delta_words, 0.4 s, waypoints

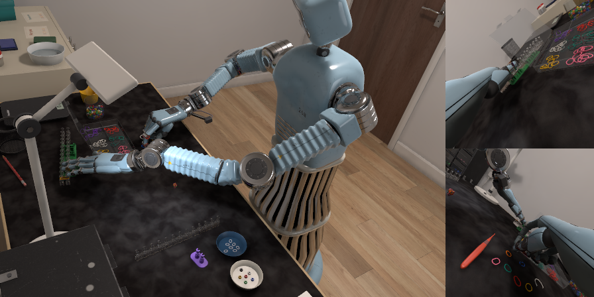R -137 824 1080, -24 95 -21, -72 -32 -62, 0, tips 25 93 121, 25 116 127, 7 69 81, -9 63 72, -21 61 63. L -263 855 900, -7 100 1, 98 7 -20, 53, tips 58 -141 61, 28 -201 93, 5 -218 91, -19 -207 87, -45 -175 76. Camera 855, 8 60 80, 99 -14 0

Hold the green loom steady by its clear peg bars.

R right 0t500500500i500500500m500500500r499500500l500500500 L down 3 near 1 tipaway 0 close 1t500500500i501497494m500500501r500501501l500500500
